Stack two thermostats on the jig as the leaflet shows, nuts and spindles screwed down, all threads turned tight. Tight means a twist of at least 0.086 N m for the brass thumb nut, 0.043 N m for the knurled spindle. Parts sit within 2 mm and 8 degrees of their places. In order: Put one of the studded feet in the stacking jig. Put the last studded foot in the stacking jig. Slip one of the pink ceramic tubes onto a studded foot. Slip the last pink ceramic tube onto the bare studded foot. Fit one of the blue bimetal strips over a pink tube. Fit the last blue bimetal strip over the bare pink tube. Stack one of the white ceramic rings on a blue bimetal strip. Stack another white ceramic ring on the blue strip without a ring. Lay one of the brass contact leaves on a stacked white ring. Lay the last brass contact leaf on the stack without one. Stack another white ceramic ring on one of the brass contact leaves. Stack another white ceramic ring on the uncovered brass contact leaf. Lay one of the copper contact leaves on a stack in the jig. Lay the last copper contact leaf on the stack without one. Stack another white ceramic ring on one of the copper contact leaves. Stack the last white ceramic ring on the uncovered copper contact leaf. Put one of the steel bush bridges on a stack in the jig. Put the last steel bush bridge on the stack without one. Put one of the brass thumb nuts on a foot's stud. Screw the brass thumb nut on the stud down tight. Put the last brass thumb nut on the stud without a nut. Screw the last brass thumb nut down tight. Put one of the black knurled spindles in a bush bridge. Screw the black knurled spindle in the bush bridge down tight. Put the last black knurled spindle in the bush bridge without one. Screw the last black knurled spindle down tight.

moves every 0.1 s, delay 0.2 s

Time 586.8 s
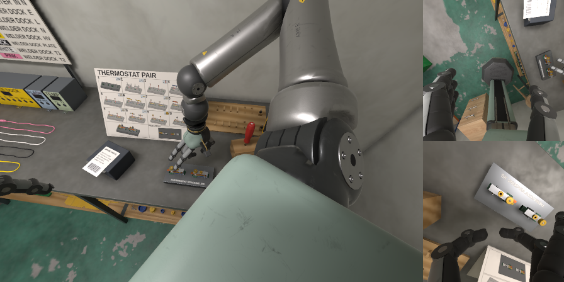C552 R488637344499600499414499449018t500481629i523602629m500517631r477603629e546525363 L415570264501600499561500579126t500576645i523426647m500426647r477426647e401487190 E448552

R526499555501492500500
R531499553501492500500
R535499551501492499500
R539499549500492499500e518509493
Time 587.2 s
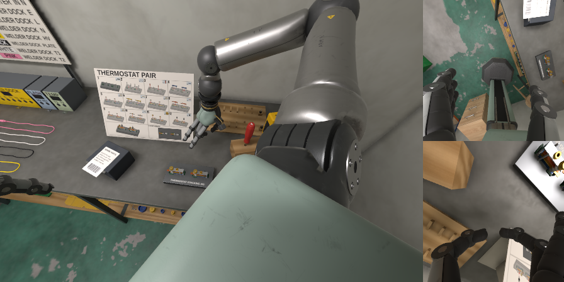C552 R498637369498600499421498439018t500481629i523602629m500517631r477603629e564532360 L415570264501600499561500579126t500576645i523426647m500426647r477426647e400487190 E448552

R541499545501492500500e510493493
R545498544501491500500e508487493
R550497541501491499500e509490493
R552499535501492499500e507492494
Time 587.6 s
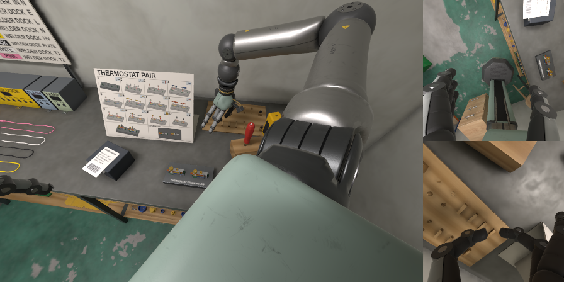C552 R515638390498600498429497429018t500481629i523602629m500517631r477603629e573537356 L415570264501600499561500579126t500576645i523426647m500426647r477426647e400487190 E448552

R554499531501492500500e506491494
R557499528501492500500e504490495
R558500524500492500500
R556502521500492499500
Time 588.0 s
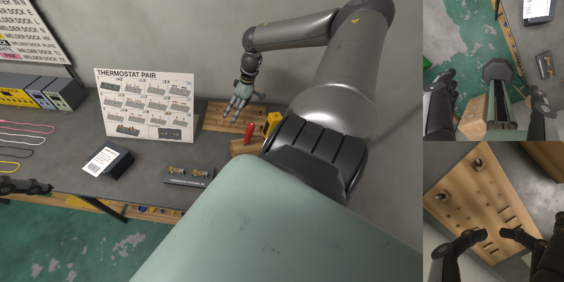C552 R538637407498600498439497421018t500481629i523602629m500517631r477603629e577532353 L415570264501600499561500579126t500576645i523426647m500426647r477426647e400487190 E448552

R548509516501493499500
R536517510501495500500
R524522504500497500500
R512522501
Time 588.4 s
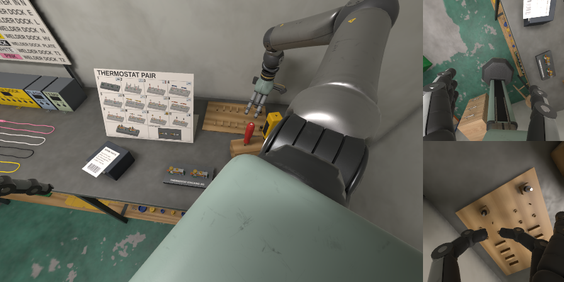C552 R560641416498600497448497415018t500481629i523602629m500517631r477603629e577531352 L415570264501600499561500579126t500576645i523426647m500426647r477426647e400487190 E448552

R504516499
R500507499
R499501498
R500499498
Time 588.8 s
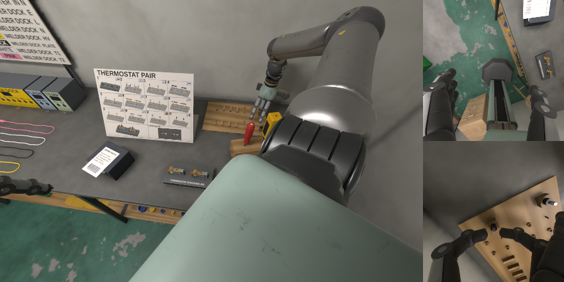C552 R564649417498600497449496414018t500481629i523602629m500517631r477603629e577538354 L415570264501600499561500579126t500576645i523426647m500426647r477426647e400487190 E448552

hold
hold
hold
hold
R500498497
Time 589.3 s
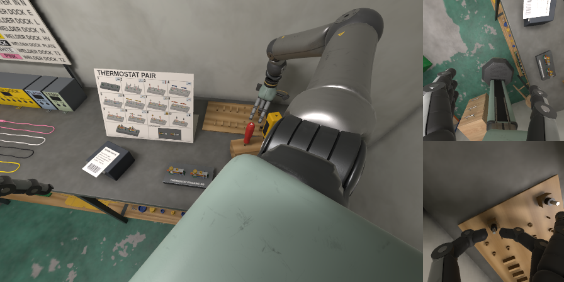C552 R564649417498600497449496414018t500481629i523602629m500517631r477603629e577539354 L415570264501600499561500579126t500576645i523426647m500426647r477426647e400487190 E448552

R500497496
hold
hold
hold
R501499498
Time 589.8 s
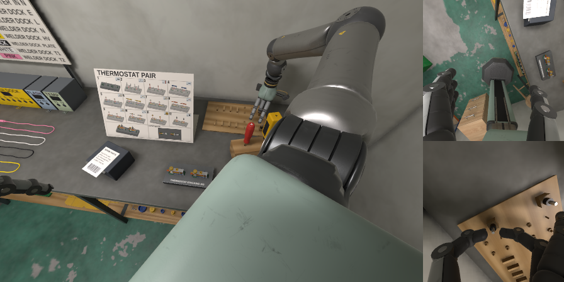C552 R564649416498600497449496414018t500481629i523602629m500517631r477603629e577538354 L415570264501600499561500579126t500576645i523426647m500426647r477426647e400487190 E448552

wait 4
R499500498500499500500
R498502499
R498502500
R498501499
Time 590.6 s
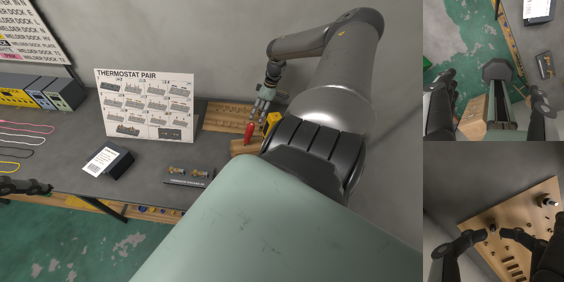C552 R564650416498600497450496413018t500481629i523602629m500517631r477603629e577539354 L415570264501600499561500579126t500576645i523426647m500426647r477426647e400487190 E448552

R499501498
R500503498
R501505498
R501505498
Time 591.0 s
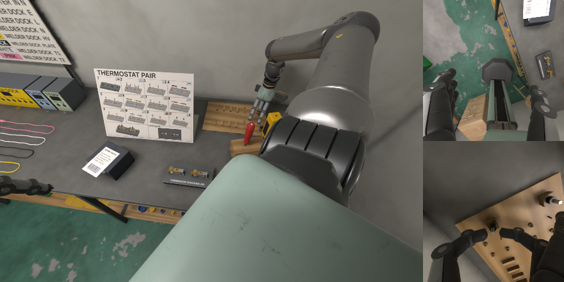C552 R563651417498600497450496413018t500481629i523602629m500517631r477603629e577540354 L415570264501600499561500579126t500576645i523426647m500426647r477426647e400487190 E448552

R501503498
hold
R500499497
hold
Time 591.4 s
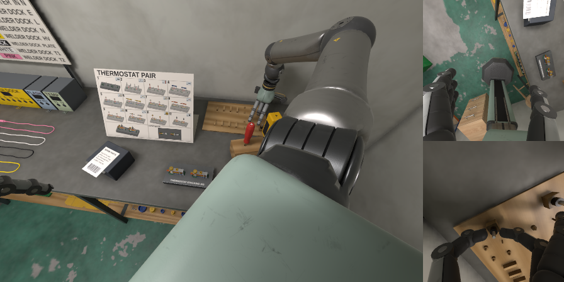C552 R563653417498600497450496413018t500481629i523602629m500517631r477603629e577543355 L415570264501600499561500579126t500576645i523426647m500426647r477426647e400487190 E448552

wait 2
Rt500504500m500496500
Rt500505500m500495500
Rm500495500
Rt500504500m500495500
Rt500501500m500495500
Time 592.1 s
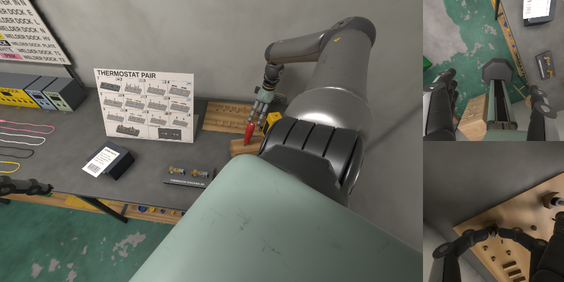C552 R563653417498600497450496413013t500484629i523602629m500514631r477603629e577543355 L415570264501600499561500579126t500576645i523426647m500426647r477426647e400487190 E448552

Rt500500499i500499501m500497498r500499501
Rt500502497i500495504m500495496r500495504
Ri500494505m500495496r500494505
Rt500504498i500494505m500496498r500494505
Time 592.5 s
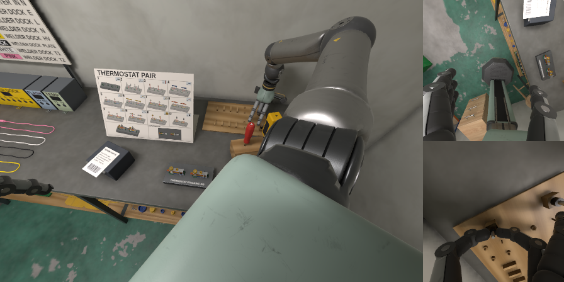C552 R563653417498600497450496413009t500485630i523602629m500511631r477602629e577543355 L415570264501600499561500579126t500576645i523426647m500426647r477426647e400487190 E448552

Ri500494505r500494505
Ri500493505m500495498r500493505
Ri500493504r500493505
Ri500493504r500493504
